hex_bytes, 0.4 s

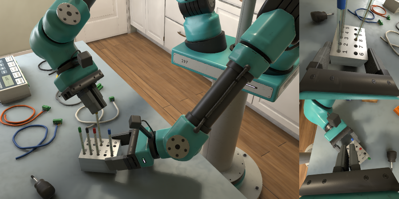R -126 421 554, 54 72 -42, -62 1 -78, 6. L -93 563 543, -95 31 9, 10 0 100, 75. Camera 606, 0 59 81, 100 0 0

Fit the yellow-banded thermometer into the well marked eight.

7AB80085D800800800FFF8008008008008008004F0
